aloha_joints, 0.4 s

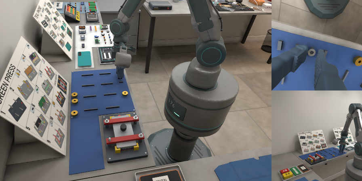R joints 41 24 126 17 34 -39, 363 -238 30, 6 17 -98, 28 94 18, 21. Torso joints 106. Base. Camera 754 540 657, -41 -65 -64, -87 49 6
[0.720, 0.425, 2.205, 0.294, 0.598, -0.677, 0.23, 0.106, 0.000, 0.000, 0.000]

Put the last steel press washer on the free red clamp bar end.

[0.717, 0.435, 2.207, 0.300, 0.586, -0.681, 0.23, 0.106, 0.000, 0.000, 0.000]
